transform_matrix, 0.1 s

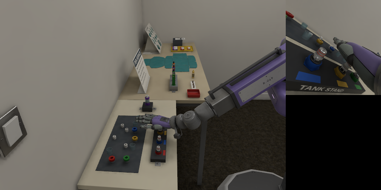R 674 199 4, 50 -7 -86, 86 -12 50, 26, tips 56 104 74, 27 141 92, 5 149 97, -18 141 93, -39 121 81. Base. Camera 423 1030 671, 28 -84 -46, -96 -29 -6
matrix: 0.138 0.855 0.500 0.674 0.990 -0.119 -0.070 0.199 0.000 0.505 -0.863 0.004; gripper: 0.026; thumb: 0.056 0.104 0.074; index: 0.027 0.141 0.092; middle: 0.005 0.149 0.097; ring: -0.018 0.141 0.093; little: -0.039 0.121 0.081
base: 0.000 0.000 0.000

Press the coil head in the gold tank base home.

matrix: 0.141 0.855 0.499 0.674 0.990 -0.121 -0.072 0.199 -0.001 0.504 -0.863 -0.004; thumb: 0.055 0.104 0.074; index: 0.027 0.140 0.091; middle: 0.004 0.149 0.097
